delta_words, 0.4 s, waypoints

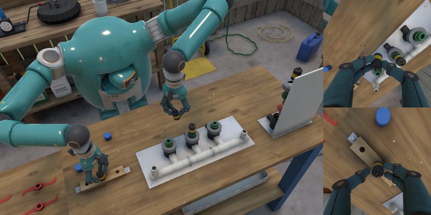R -302 820 442, 1 100 -1, 29 0 96, 31, tips 0 -24 145, 12 23 146, -12 23 146. L -8 711 629, -1 100 1, 89 2 -46, 16, tips 0 17 144, 12 -14 146, -12 -18 146. Base. Camera 1725, -6 73 68, 100 9 0

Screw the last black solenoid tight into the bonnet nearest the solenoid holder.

R right 0 tipaway 0 open 1t500501500i500501500m500500500 L right 115 down 3 near 3 tipaway 1 ccw 49 close 15t500469483i500522489m500528488 B500500500
